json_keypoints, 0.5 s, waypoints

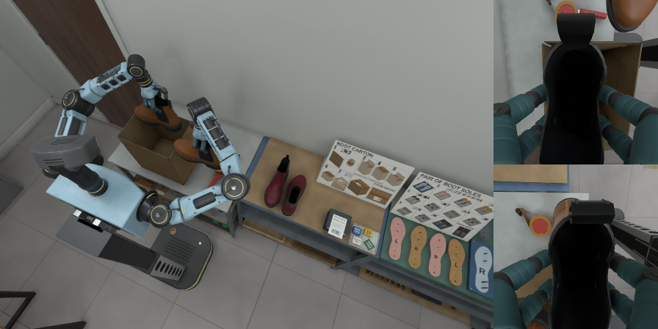R 412 -214 532, -8 2 -100, -100 0 8, 43, tips 18 -29 130, 19 31 130, -19 29 131, -19 -28 130. L 517 78 532, -2 -14 -99, -100 0 2, 42, tips 18 27 129, 19 -31 131, -19 -30 131, -19 26 130. Base. Camera -47 -606 1482, 41 18 -89, 39 -92 0
{"right": {"points": [420.6, -216.4, 651.9, 443.0, -214.4, 529.9, 380.1, -214.6, 534.7], "thumb": [18.2, -28.6, 129.8], "index": [18.6, 30.7, 130.4], "middle": [-18.6, 29.4, 130.6], "ring": [-18.6, -27.7, 130.4]}, "left": {"points": [519.0, 95.1, 650.8, 486.0, 78.5, 532.5, 548.2, 78.3, 531.5], "thumb": [18.5, 27.1, 129.4], "index": [18.6, -31.2, 130.7], "middle": [-18.6, -30.5, 130.6], "ring": [-18.6, 25.8, 130.4]}, "base": [0.0, 0.0, 0.000]}

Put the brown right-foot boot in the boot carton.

{"right": {"points": [419.3, -220.0, 653.3, 434.6, -217.0, 531.8, 386.2, -217.2, 535.4], "thumb": [18.1, 1.6, 118.7], "index": [19.6, -17.2, 104.5], "middle": [-17.6, -17.6, 104.6], "ring": [-17.6, 18.3, 104.4]}, "left": {"points": [517.7, 91.9, 652.9, 492.3, 76.0, 534.3, 539.5, 75.9, 533.6], "thumb": [18.5, -2.0, 118.4], "index": [18.6, 16.3, 105.9], "middle": [-18.6, 17.5, 103.6], "ring": [-18.6, -19.3, 103.4]}, "base": [-0.1, 8.1, 0.000]}
